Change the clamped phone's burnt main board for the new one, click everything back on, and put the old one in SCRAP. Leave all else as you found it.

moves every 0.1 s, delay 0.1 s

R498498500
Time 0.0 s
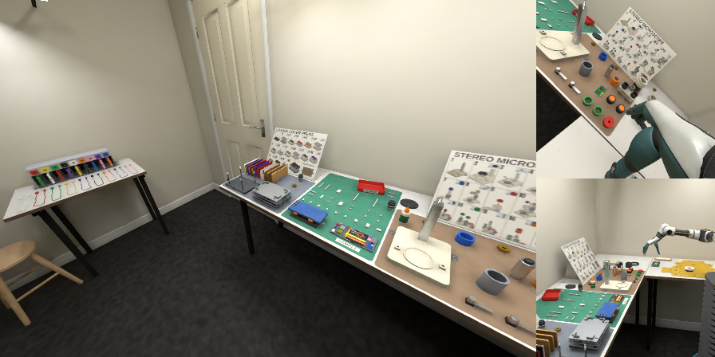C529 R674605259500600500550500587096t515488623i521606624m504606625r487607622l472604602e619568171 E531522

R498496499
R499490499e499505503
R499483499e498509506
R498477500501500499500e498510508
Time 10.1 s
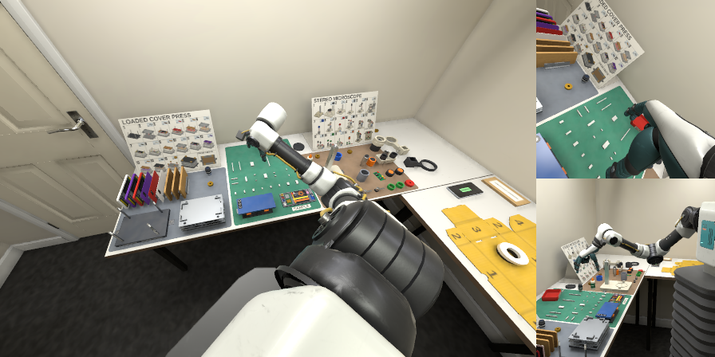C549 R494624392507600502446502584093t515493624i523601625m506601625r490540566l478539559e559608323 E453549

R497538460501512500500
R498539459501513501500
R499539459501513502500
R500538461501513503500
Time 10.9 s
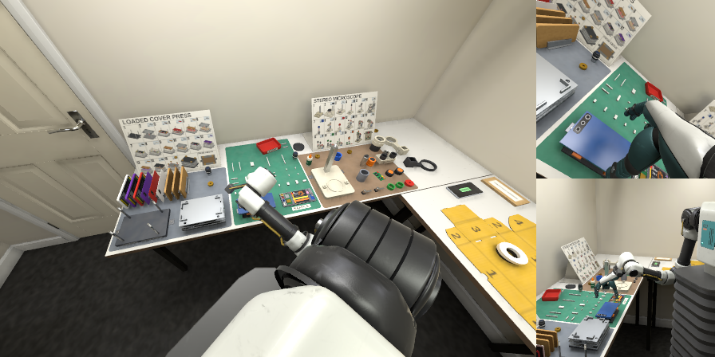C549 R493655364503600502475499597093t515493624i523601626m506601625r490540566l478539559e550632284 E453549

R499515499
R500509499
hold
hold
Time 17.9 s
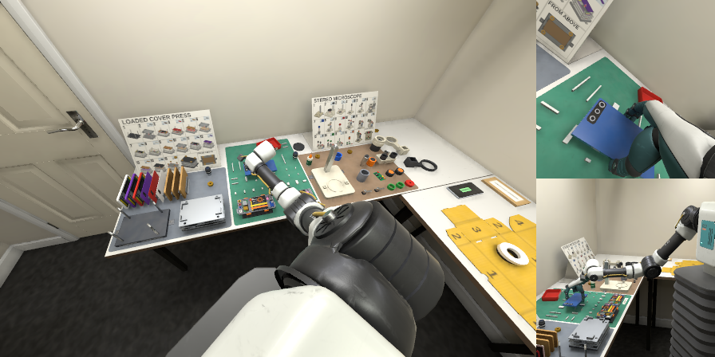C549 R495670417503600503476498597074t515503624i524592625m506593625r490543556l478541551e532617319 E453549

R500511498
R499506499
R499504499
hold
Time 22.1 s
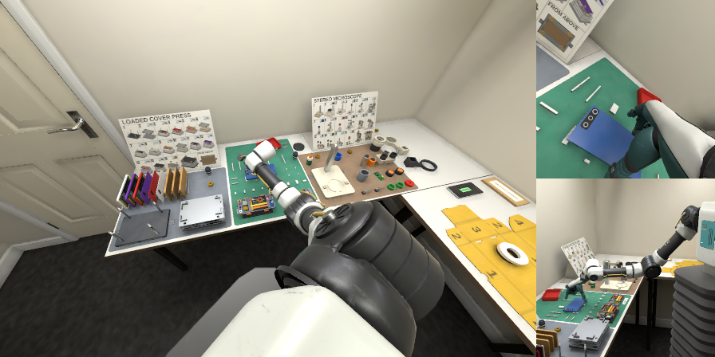C549 R495668417503600503476498597071t515488623i515604624m506544578r490541566l479539559e533617319 E453549

R500493494500497500500t500512501i500488501
R499490488499492500500t500514501i500489500
R498491477499484501500t500511498i500493498
R496495467499477501500t500510492i500491488
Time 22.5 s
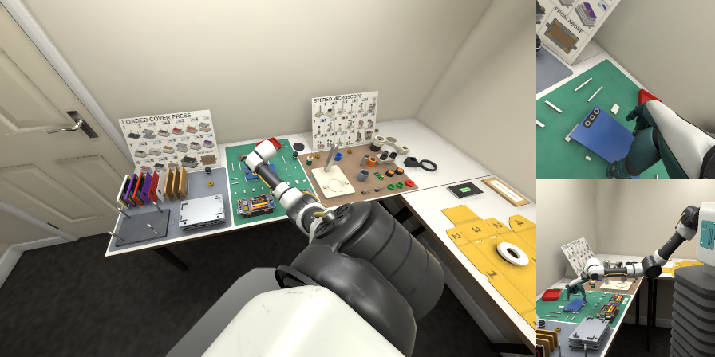C549 R494666416503600503472498596054t515499624i515591626m506544574r490541566l479539559e536618318 E453549

R495497459498471502500t501513483i501488482
R494498456498468502500i501490485
R494498454498466502500t500511490i501491493
R493499454497466502500t500510497i501490499
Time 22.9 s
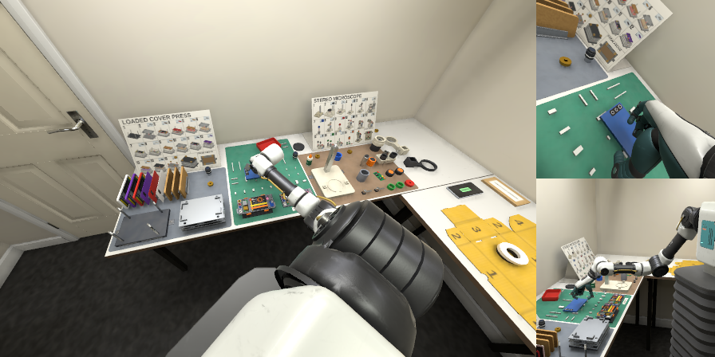C549 R492665401500600502440499580031t517515610i516577609m506544574r490541566l479539560e550619314 E453549

R493499454497466502500t501511499i501488500
R493499455497466501500t501509500i500495500
R493498455498467501500i501495500
R493498455498467502500t500504500
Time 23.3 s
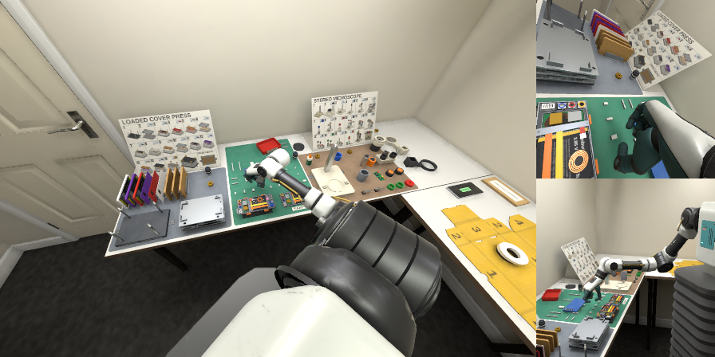C549 R490666383499600499410499544013t517527607i517566608m506544574r490541566l479539560e562617312 E453549

R493499455497466502500t500497499i501496499
R493499456497467502500t501508495i502486493m500500497r500500498l500500498
R493498458497469502500t500501499i500497499m500500499r500499500l500499500
R494500463498472501500t501512496i502491496m500500498r500500498l500500499
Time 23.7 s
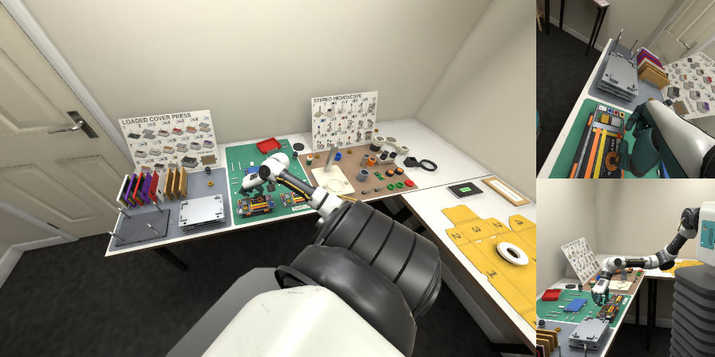C549 R487665366498600495400498500006t517530605i519559606m506544573r490541565l479539559e566615311 E453549

R495506473498479501500t500498502i499508503m500500502r500500501l500500501
R497511484498488501500
R498511493499495500500
R499508497i499502501
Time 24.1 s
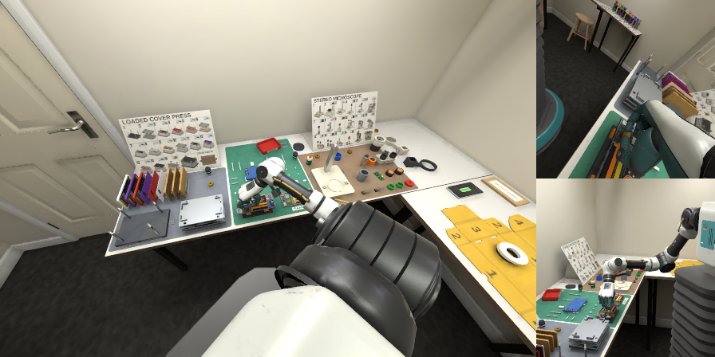C549 R486668354498600493404496471003t518534605i519560606m506544574r490540566l479539559e563618310 E453549

hold
hold
R500499500
hold
hold
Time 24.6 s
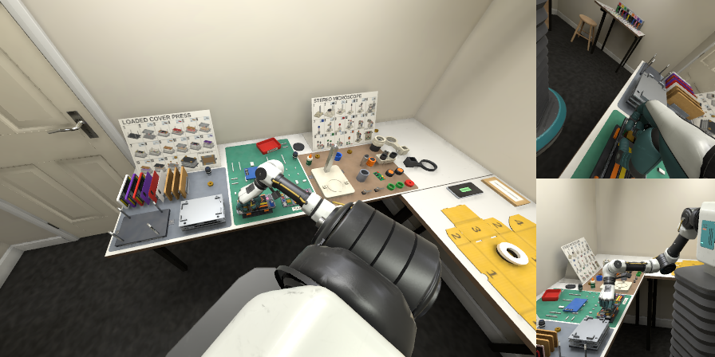C549 R486670354499600492405496470006t518532606i518563607m506544574r490540566l479539559e561619309 E453549

R499499499
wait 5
R499499500
hold
hold
hold
R500502499
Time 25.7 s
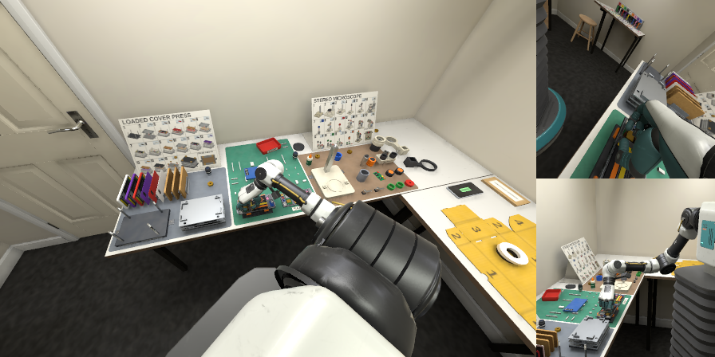C549 R486671354499600492405496470006t518532606i518563607m506544574r490540566l479539559e561619309 E453549

R500506499
R500507500
R500504500
hold
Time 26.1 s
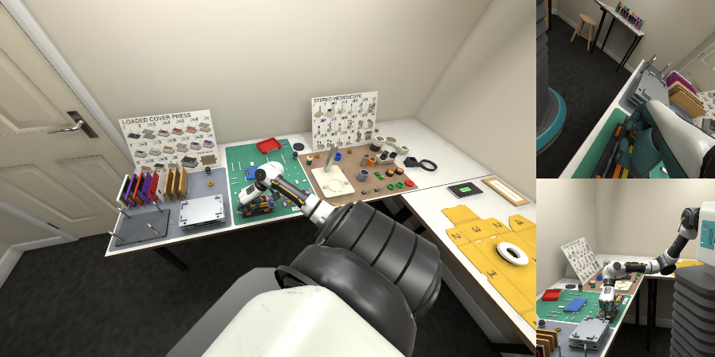C549 R486673354498600492405496470006t518532606i518563607m506544574r490540566l479539559e560620308 E453549

hold
Rt500499501
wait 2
Rt500504501i501495501
hold
Rt500504500i501495500
Ri500494500
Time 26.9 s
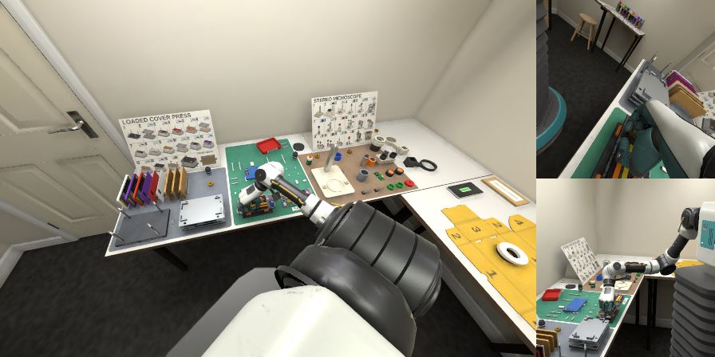C549 R486673354499600492405496470001t518535607i519558608m506544574r490540566l479539559e560620308 E453549

Rt500502500i500494500
Rt500497500i500499499
Rt500500499i500498498m500500499r500500499
Rt501503497i501496497m500500497r500500497l501500497
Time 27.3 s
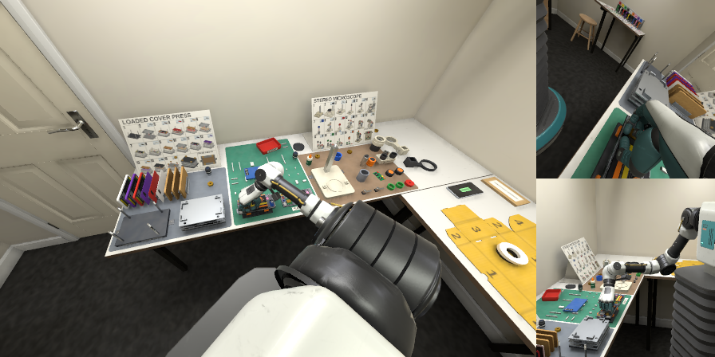C549 R486673354499600492405496470000t517535606i519555608m506544574r490540566l479539559e560620308 E453549

hold
Rt501504498i501495498m500500497r500500497
R499498499t500504499m500500497r500500497l501500497
Rm500500497
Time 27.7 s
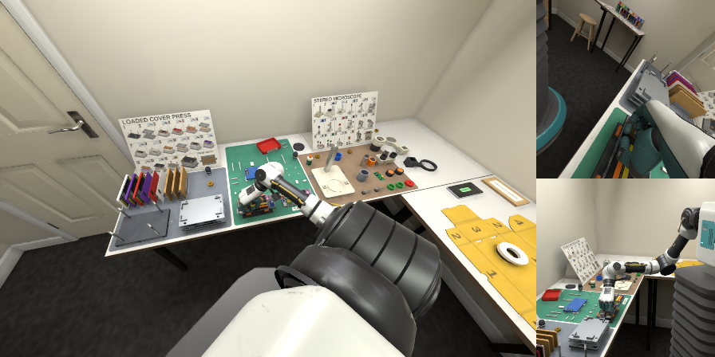C549 R486673354499600492405496470000t518535606i519555608m506544571r490540562l479539556e560620308 E453549

R499497499t500505498m500500497r500500497l500500498
Rm500500497r500500497l500500498
R499497499
R499496499i501495497m500500497r500501498l500501498
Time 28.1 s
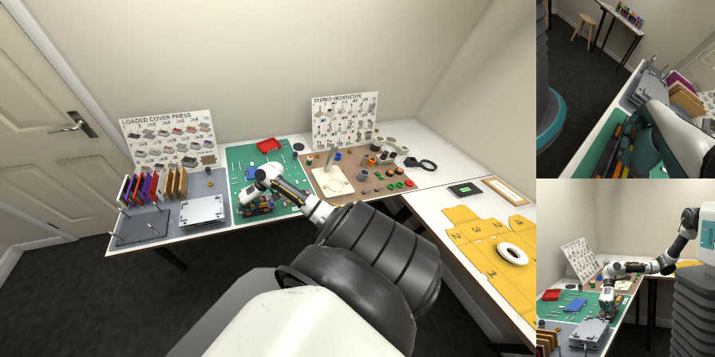C549 R486673354499600492405496470000t518535606i519554608m507544567r490540559l479539554e560620308 E453549

hold
R499496499
R500497499m500501498r499501499l500501499
R500496500
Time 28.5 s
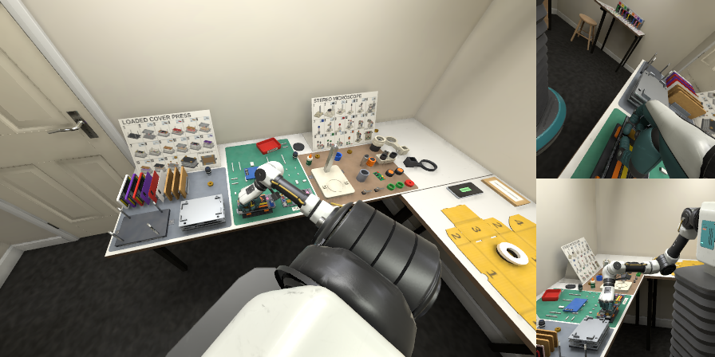C549 R486672354499600492405496470000t518535606i519554608m507544564r491541557l479540552e560620308 E453549

hold
R499497499r500502499l500501500
R499497499
R499496499
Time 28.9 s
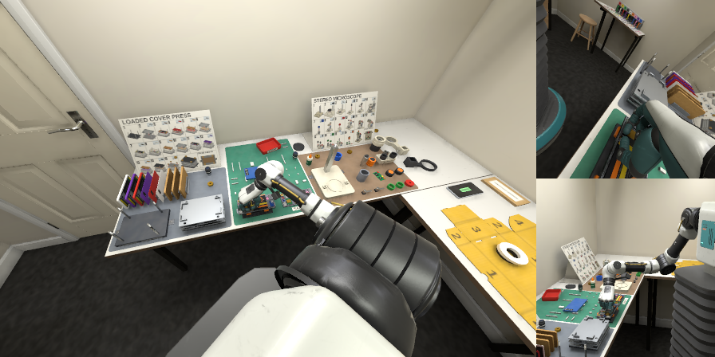C549 R486672354498600492405496470000t518535606i519554608m507545563r490542556l478541551e561619308 E453549

R500496499
R500496499
R500497499
R499496499
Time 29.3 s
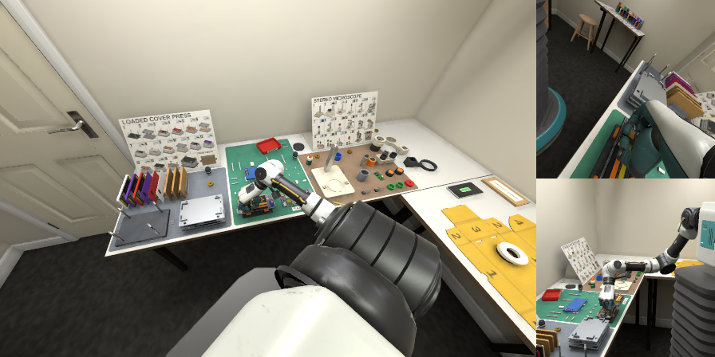C549 R486670354499600492405496470000t518535606i519554608m507545563r490543556l478542551e561619309 E453549

R499496499
R499496499
hold
hold
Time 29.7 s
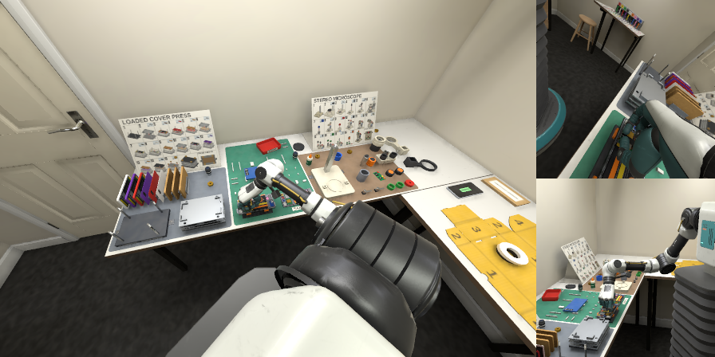C549 R486670354499600492405496470000t518535606i519554608m507545563r490543556l478542551e561619309 E453549

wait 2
R500495503500504500500
R501493508500509500500i501496498m500500501
R503494516500517500500t501504498r500500501
R504497522500525500500m500500502l501499501
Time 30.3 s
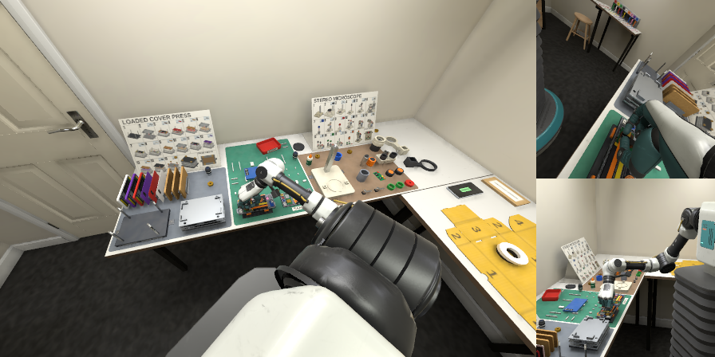C549 R486668356498600492403496475000t518535606i519554608m507545563r490543556l478542551e563618310 E453549

R505498526500530500500i500497498r500499501
R505498528500532500500r500499501
R505498529500533500500l500500501
R505499529501534500500m500500501
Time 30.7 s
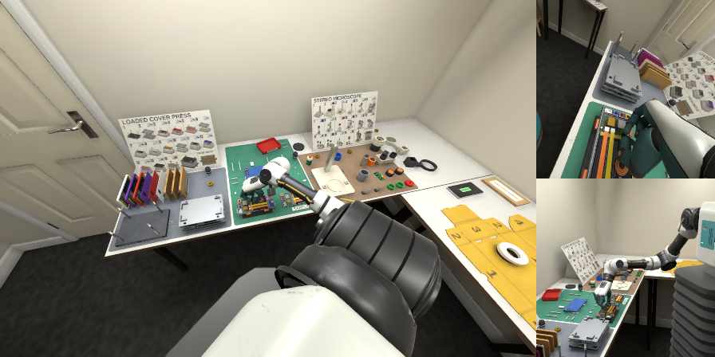C549 R488668366495600493401496513000t518535606i519554608m507545565r490542557l479541552e567616309 E453549

R505499529501534500500r500500501
R505499529501534500500
R505499530501534499500
R505499530500534499500
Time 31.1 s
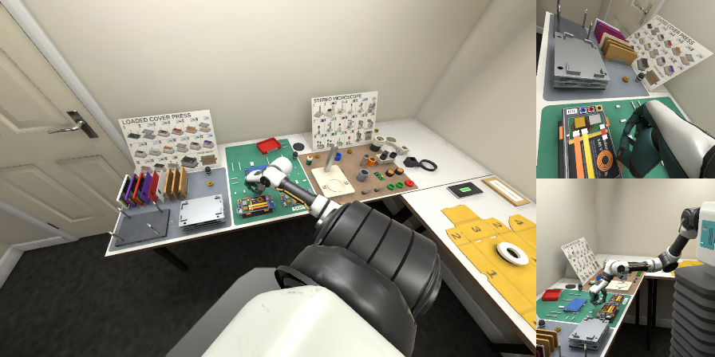C549 R490668378492600496417496556000t518535606i519554608m507545565r490542558l478541553e566618307 E453549

R505499529500533499500
R504501528501532500500
R503509524501528500500
R503518519500522499500
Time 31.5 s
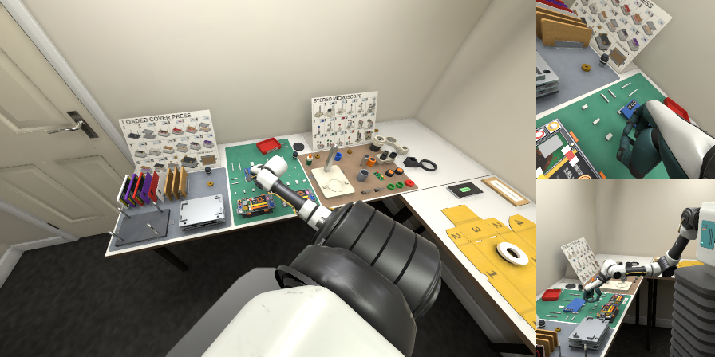C549 R492668390491600499450497587000t518535606i519554608m507545565r490542559l478541553e557622305 E453549

R501524510500513499500
R500526503
R500522499
R500516498
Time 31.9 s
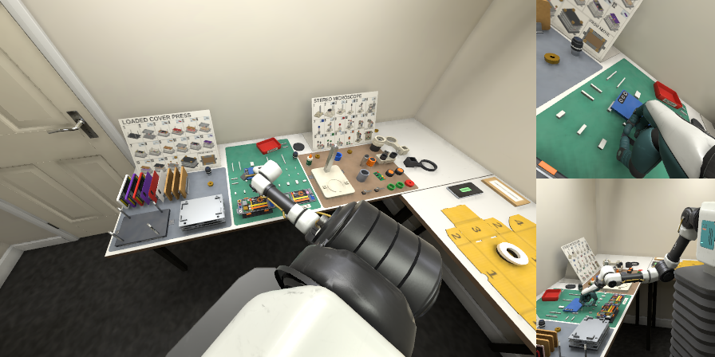C549 R493677395492600501469497595000t518535606i519554608m507545565r490542559l478541553e548625304 E453549

R499510499
R499506499
hold
hold
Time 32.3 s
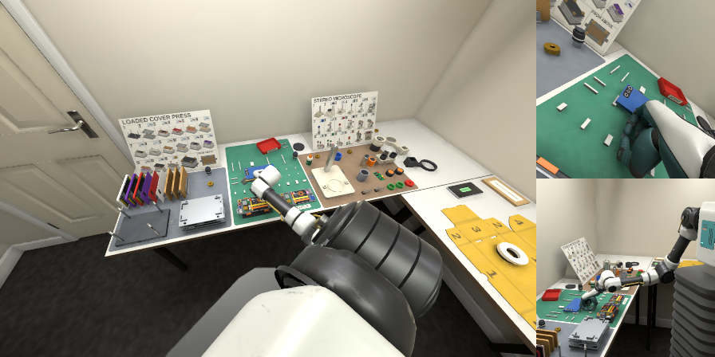C549 R493682395492600501469497595000t518535606i519554608m507545565r490542559l478541553e546626303 E453549

hold
R500499498t500502499i500498499
R501499497500500501500t500499500i500499500
R502499496497500507500t500498500i500502500
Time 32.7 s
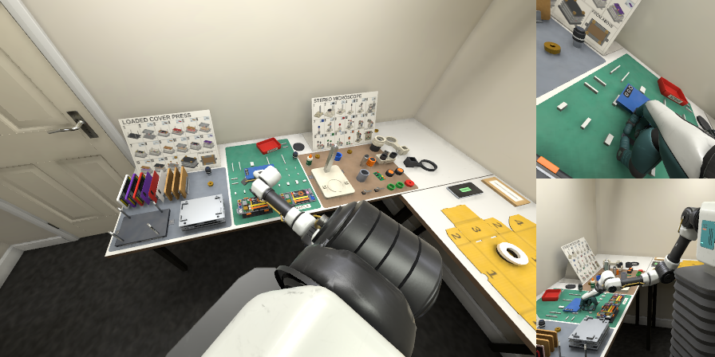C549 R493682395492600501469497595000t518535606i519554608m507545565r490542559l478541553e546626303 E453549

R503499495494500514500t500495501i499505500
R503499496493499518500t500492501i499511500m500500502r500500502l500500501
R503499497493499519500t500491501i499511500r500498503l500500503
R502500498493499519500t499492501i499505500m500500505r500498504l501498505
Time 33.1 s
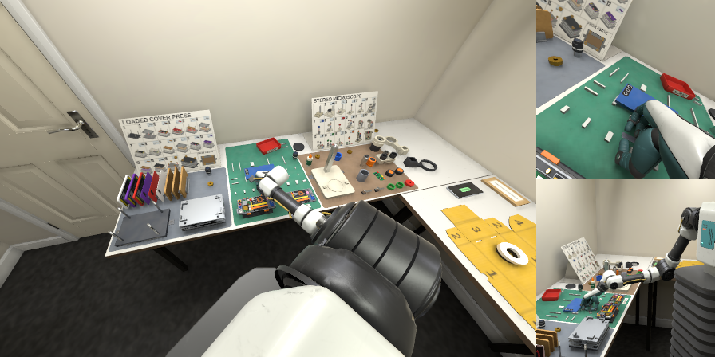C549 R493682394474596493469498595009t518530606i518562608m507545567r490542560l478541554e552624304 E453549

R502500499493499518500m500500505r500498503
R501500499495499511500i500499500m500499505r500500502l501499503
Rm500499504r500500502l500500502
R498498498502500495500t499503500r500501503
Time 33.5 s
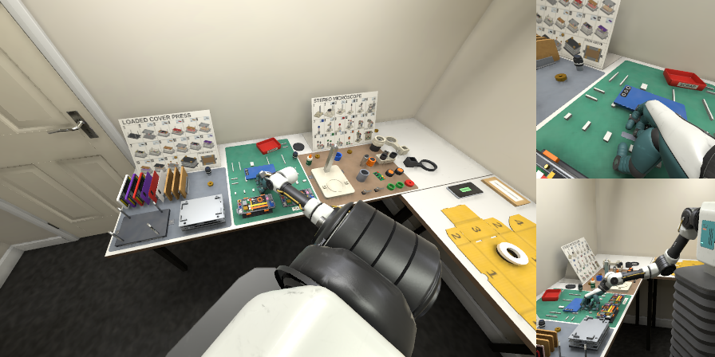C549 R493682393455588485468500595014t518525606i517565608m507544573r490540564l479539558e559620308 E453549

R498496498504501489500t500504500
R497493498506501485500t500503499i501497499
R497491499507501483500t501512495i502487494m500500498r500500498l500500498
R498492499505501488500t502520491i504481489m500500497r500500497l501500497
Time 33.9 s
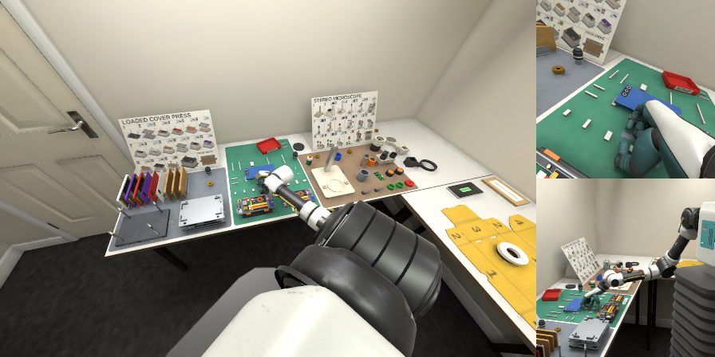C549 R493681393469595491469499595009t518529606i518563607m507543574r490541566l479539559e557622306 E453549

Rt500499502i499505502m500500501r500500501l500500501
R500498500501500499500t499491504r500500502l500500502
Rt499490504
hold
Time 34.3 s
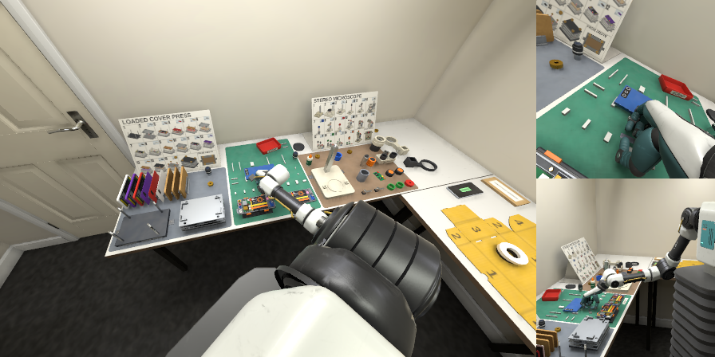C549 R493680393476597495469498595006t518532606i518563607m507543574r490540566l479539559e554624304 E453549

R499493499t500496501i500504500
R499484499
R497474493499500499500
R492467483499501498500t500499500
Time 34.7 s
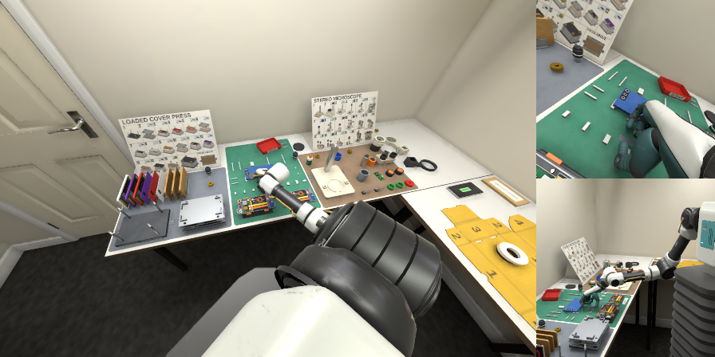C549 R493677393476597495469498595013t517527607i518567608m507543575r490540566l479539560e555623305 E453549

R485472469498502496500
R478483457497502495500
R474494451496502494500
R474498451496502494500
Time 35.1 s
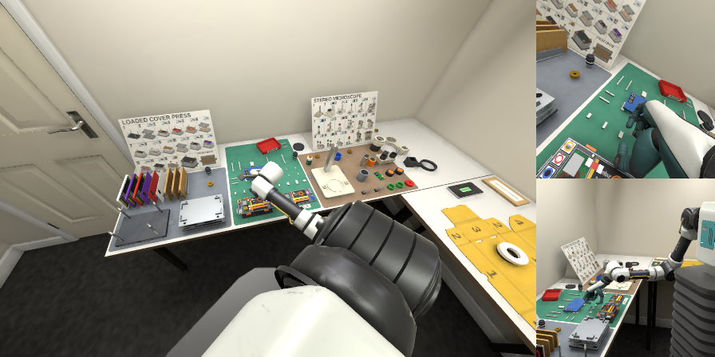C549 R487668380481598492472502596014t517527607i518568608m507543575r490540566l479539560e555626300 E453549

R478501458496502494500
R484504470497502496500
R491507483
R496508492499500499500
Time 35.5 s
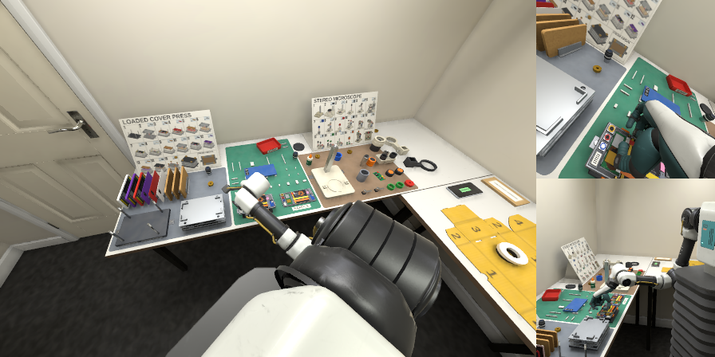C549 R480669365488599488475508597014t517527607i518568608m507543575r490540566l479539560e544632287 E453549

R499506497
hold
hold
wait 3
R500501500
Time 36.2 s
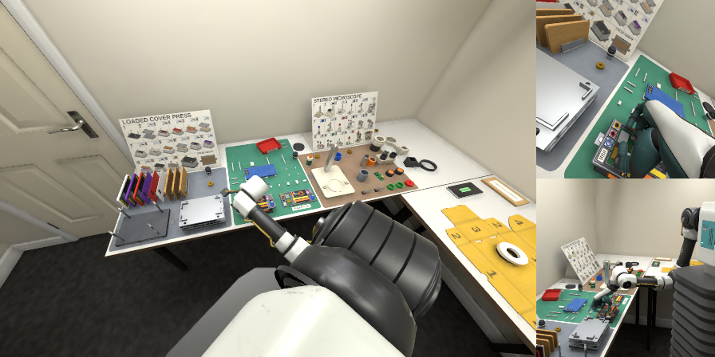C549 R480671364488599488475509596014t517527607i518568608m507543575r490540566l479539560e542633284 E453549

R500503500
R500504499
R499504499501500500500
R499503499
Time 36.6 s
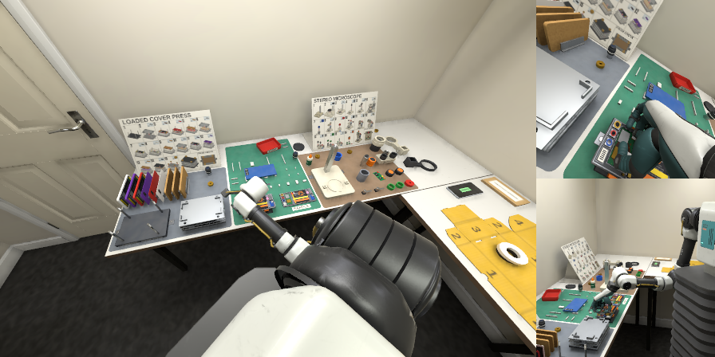C549 R480673364488599488475509596014t517527607i518568608m507543575r490540566l479539560e542633284 E453549

R499502499
R500501499
R500501499
Ri499500501
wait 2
Rt500505500i500495501
hold
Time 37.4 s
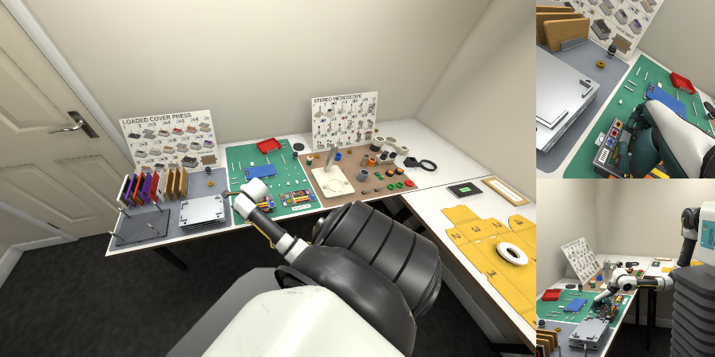C549 R479674365488599489475508596014t517527606i517567607m507543575r490540566l479539560e542633284 E453549

Rt500503500i501495500
Rt500499500i501495500
Rt500500499i500498499m500500499
Rt500502498i500497498m500500497r500500498l500500498
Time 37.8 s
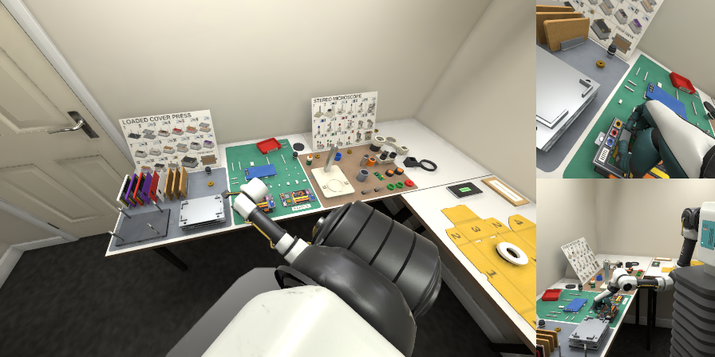C549 R480674365488599489475508597009t518528607i518562608m507543575r490540566l479539560e542633284 E453549

Rt500504498i500499499r500500497
R500498499t500503499m500500497l501500497
R499497499m500500497r500500497
R499496500i501497499m500500497r500500497l501501498
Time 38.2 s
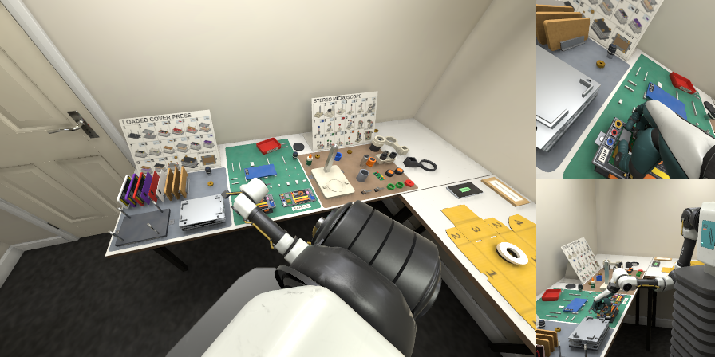C549 R480674364488599489475508596009t518529607i518563608m507543571r490540564l479539557e542633284 E453549

R499495500
R499494499m500500497r499501498l500501498
R499494499
R499495499
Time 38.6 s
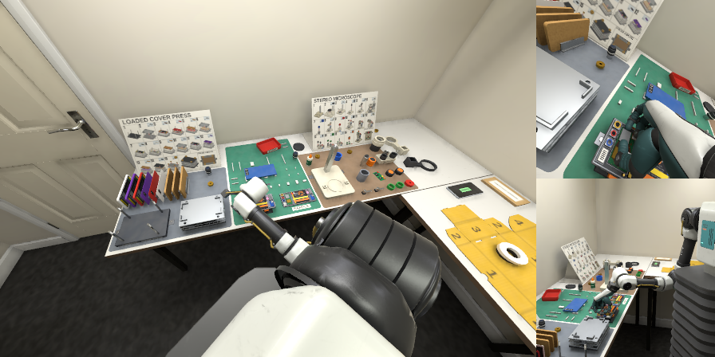C549 R480673364488599488475508596009t518530607i518563608m507544568r490541561l479540555e542633284 E453549

R500495500
R500495500
hold
hold
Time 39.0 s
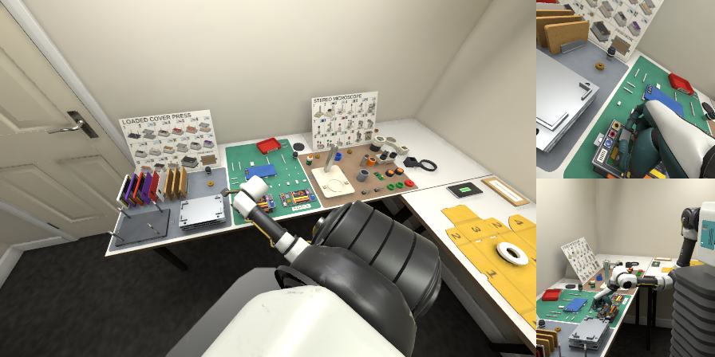C549 R480671364488599489475508596009t518530607i518563608m507544566r490541560l479541554e542633284 E453549

hold
hold
R500493503
R501488509t500500499r500501499
R502489523501500499500
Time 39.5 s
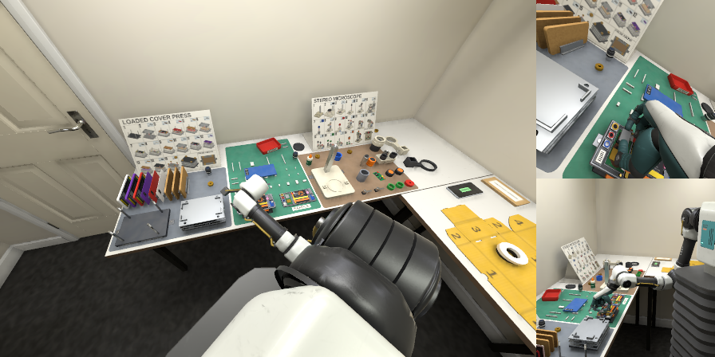C549 R480670365488599489475508596009t518530607i518563608m507544566r490541560l479541554e542633285 E453549

R503495534502500499500m500500501
R504500542502500499500r500500501
R504504543502500500500i500498499
R503511534502500500500
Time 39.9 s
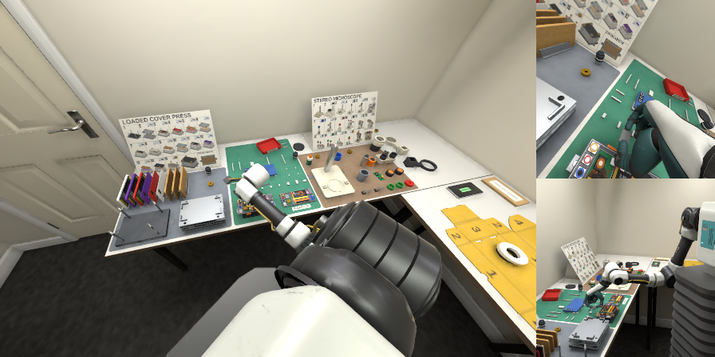C549 R481668379489599490475507597009t518529606i518562608m507544567r490542560l479541554e542630295 E453549

R502518521l500500501
R501523509
R500522502501500500500
R500517499
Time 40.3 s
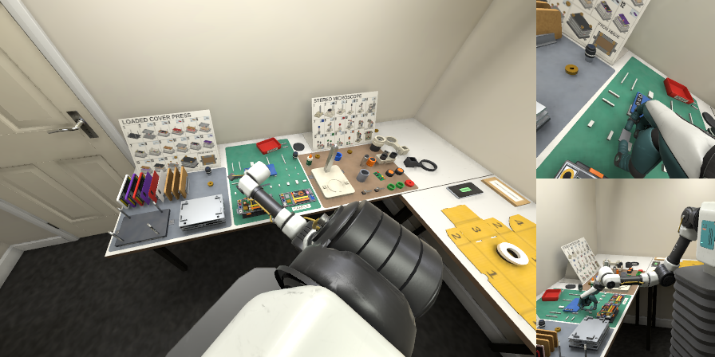C549 R482676387489599491475506597009t518529606i518562608m507544567r490542560l478541555e539628301 E453549

R499511499
R499506499
R500504499
hold
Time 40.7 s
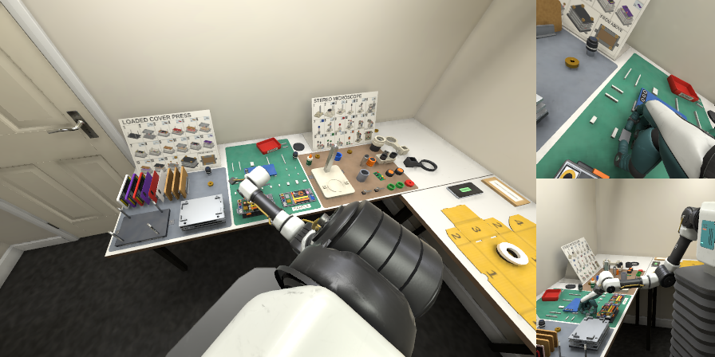C549 R482681387489599492475505597009t518529606i518562608m507544567r490542560l478541555e537628300 E453549

hold
hold
Ri500499500
Rt500501500i500499500
Rt500498500i500502500
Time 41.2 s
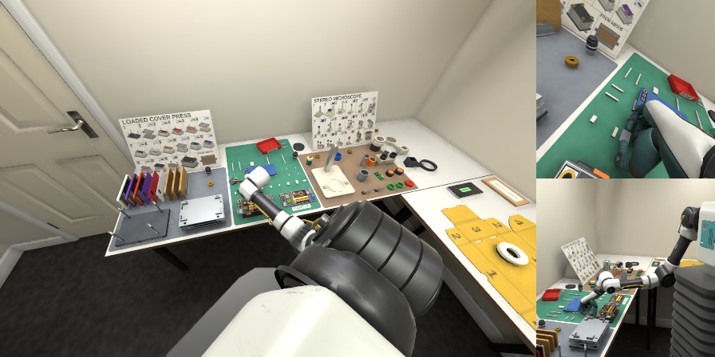C549 R482682388489599492475505597009t518529606i518562608m507544567r490542560l478541555e537628300 E453549

hold
Ri500503500m500500501r500500501
Rt500501500m500500504r500500502l500499502
R500497499m500500505l501498503
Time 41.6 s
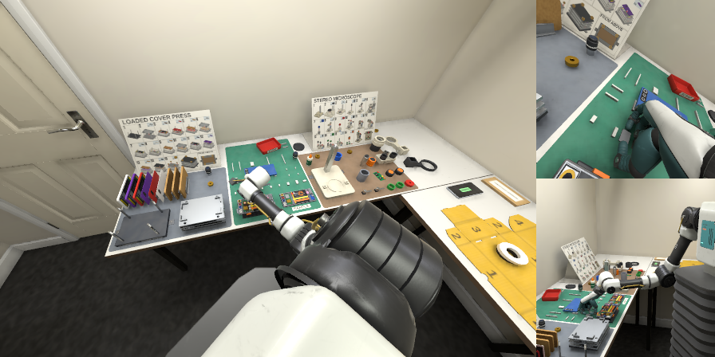C549 R482682388489599492475505597012t518527606i518564608m507544568r490542561l478541555e537628300 E453549

R500495499m500500504r500500502
R500494499i499500500m500500503r500500502l500500502
R499493499r500500502
R500494499l500500501
